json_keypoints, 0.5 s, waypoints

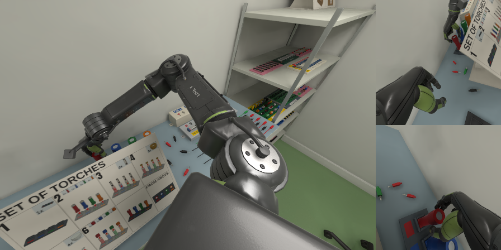R 555 -157 127, -1 -1 -100, 98 19 -2, 42, tips 15 19 124, 24 75 125, 6 76 125, -10 40 66, -22 40 59. L 556 195 232, 0 0 -100, -50 87 0, 13, tips 15 -27 124, 15 -66 125, 7 -44 74, -10 -40 66, -21 -39 60. Base. Head -59 44. Camera 66 -71 619, 37 -62 -70, -86 -51 0
{"right": {"points": [557.2, -155.5, 246.7, 525.0, -162.7, 127.2, 585.9, -151.0, 126.2], "thumb": [14.6, 18.5, 124.0], "index": [23.9, 75.3, 125.2], "middle": [6.1, 75.7, 125.2], "ring": [-9.9, 40.0, 65.6], "little": [-21.9, 39.9, 58.6]}, "left": {"points": [556.4, 194.9, 351.5, 548.2, 208.9, 231.5, 564.6, 180.6, 231.5], "thumb": [15.1, -27.1, 124.4], "index": [15.2, -66.2, 125.5], "middle": [6.6, -43.6, 74.3], "ring": [-9.9, -39.8, 65.7], "little": [-21.2, -39.1, 59.7]}, "base": [0.0, 0.0, 0.000], "head": [-1.031, 0.769]}

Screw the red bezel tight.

{"right": {"points": [560.0, -155.0, 246.5, 532.0, -172.9, 127.1, 584.3, -139.1, 126.0], "thumb": [14.7, 18.9, 124.0], "index": [23.9, 75.0, 125.2], "middle": [6.1, 75.4, 125.1], "ring": [-10.0, 40.2, 65.8], "little": [-21.3, 39.5, 59.1]}, "left": {"points": [556.8, 195.3, 351.5, 548.6, 209.1, 231.5, 564.8, 181.0, 231.5], "thumb": [15.5, -27.3, 124.4], "index": [14.7, -65.7, 125.3], "middle": [6.5, -43.7, 74.3], "ring": [-10.0, -39.9, 65.7], "little": [-20.9, -39.0, 59.7]}, "head": [-1.029, 0.769]}
